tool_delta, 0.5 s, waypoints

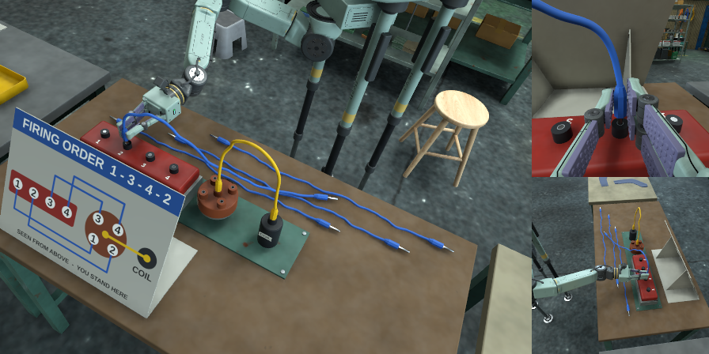R -249 744 749, -56 7 -83, -83 -1 56, 14. Base. Camera 1742, 10 76 64, 99 -13 0

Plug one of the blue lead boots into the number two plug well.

R475500502500500500486 B500500500
